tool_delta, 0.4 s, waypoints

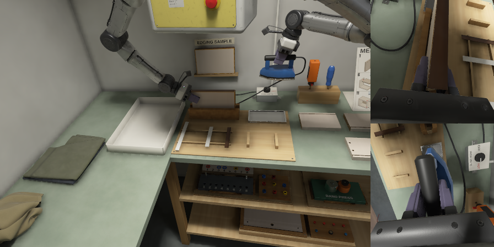R 349 473 1065, -34 94 7, 22 0 98, 25. L -23 669 1149, 84 50 -19, -22 0 -98, 18. Base. Camera 778, -7 58 81, 99 13 0

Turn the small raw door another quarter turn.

R500500498500500500475 L580499480499445500482 B500500500
